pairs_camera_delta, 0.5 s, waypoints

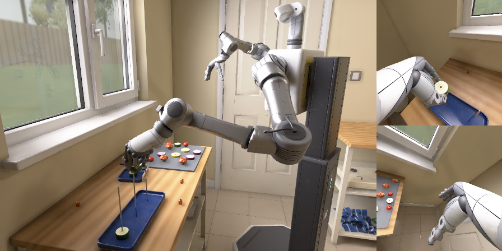R 165 -297 1541, 1 97 26, -73 -17 67, 104, tips 9 -10 133, 25 112 135, 7 113 135, -11 113 131. L -176 130 799, -26 79 55, 77 -17 61, 21, tips 14 -23 134, 16 -71 135, 7 -48 67, -11 -46 60. Base. Camera 536, -1 -97 -26

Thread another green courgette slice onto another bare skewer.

R: position x=+1 y=+0 z=+0 | L: position x=-11 y=+14 z=+5 rotation rx=-0.1 ry=-0.1 rz=+0.1 grip=-15 thumb thumb_x=+0 thumb_y=-12 thumb_z=-3 index index_x=+2 index_y=+10 index_z=-3 middle middle_x=+0 middle_y=+0 middle_z=+0 ring ring_x=+0 ring_y=+1 ring_z=+0 | base forward=+0 left=+0 turn_left=+0.0
